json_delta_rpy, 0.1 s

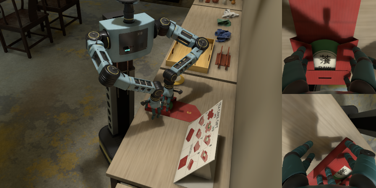R 355 12 40, -19 2 -98, -98 9 19, 78, tips 19 -47 131, 19 47 131, -19 49 131, -19 -47 131. L 337 138 49, 1 0 -100, 65 -76 0, 112, tips 19 67 131, 19 -66 131, -19 -66 131, -19 66 130. Base. Camera 1361 -661 1157, -67 39 -63, 49 87 2

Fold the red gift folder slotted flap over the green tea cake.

{"right": {"position": {"x": -0.5, "y": -0.3, "z": 0.0}, "grip": 0.69}, "left": {"position": {"x": -0.4, "y": -0.1, "z": 0.0}}}
